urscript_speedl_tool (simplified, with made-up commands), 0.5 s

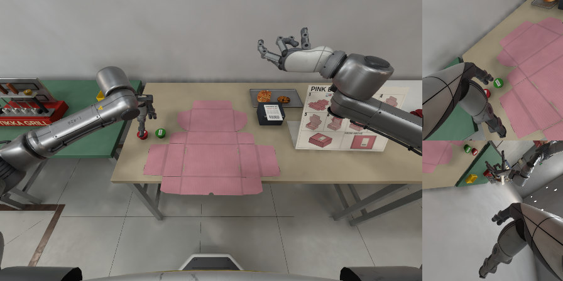R 206 237 550, -19 -19 96, -97 21 -15, 104, tips 9 -10 133, 26 112 135, 7 113 135, -11 44 71. L -246 522 486, -1 97 -22, -2 -22 -97, 104, tips 9 10 133, 26 -112 135, 6 -113 135, -11 -44 72. Base. Head 0 52. Camera 731, 0 79 61, 100 0 0

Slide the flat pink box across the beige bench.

right: speedl(in_tool([0.333, 0.079, -0.025, 0.88, 1.99, 1.49]), a=5)
right: rq_move(0)
right: set_thumb([0.000, 0.000, 0.000])
right: set_index([0.000, 0.000, 0.000])
right: set_middle([0.000, 0.000, 0.000])
right: set_ring([0.000, 0.000, 0.000])
left: speedl(in_tool([-0.001, 0.000, 0.000, 0.00, 0.00, 0.00]), a=5)
left: rq_move(0)
left: set_thumb([0.000, 0.000, 0.000])
left: set_index([0.000, 0.000, 0.000])
left: set_middle([0.000, 0.000, 0.000])
left: set_ring([0.000, 0.000, 0.000])
set_base([0.000, 0.000, 0.000])
set_head([0.00, 0.00])
